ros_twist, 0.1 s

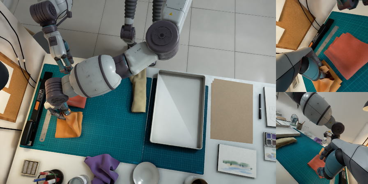R 560 -293 129, 25 24 -94, 92 25 31, 30, tips 21 33 153, 30 83 154, 6 83 154. L 789 -292 40, 37 31 -88, 7 93 36, 0, tips 20 -47 154, 30 -65 156, 6 -64 154. Base. Camera 924 78 1038, -29 -3 -96, -14 99 1

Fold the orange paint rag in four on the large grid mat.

right_twist: {linear: {x: 0.000, y: 0.000, z: 0.000}, angular: {x: 0.00, y: 0.00, z: 0.00}}
right_gripper: {position: 0.030}
right_thumb: {thumb_x: 0.000, thumb_y: 0.000, thumb_z: 0.000}
right_index: {index_x: 0.000, index_y: 0.000, index_z: 0.000}
right_middle: {middle_x: 0.000, middle_y: 0.000, middle_z: 0.000}
left_twist: {linear: {x: -0.001, y: 0.006, z: 0.001}, angular: {x: 0.00, y: 0.00, z: 0.00}}
left_gripper: {position: 0.000}
left_thumb: {thumb_x: -0.005, thumb_y: 0.040, thumb_z: 0.010}
left_index: {index_x: 0.001, index_y: -0.045, index_z: 0.005}
left_middle: {middle_x: 0.000, middle_y: -0.021, middle_z: 0.005}
cmd_vel: {linear: {x: 0.000, y: 0.000}, angular: {z: 0.00}}
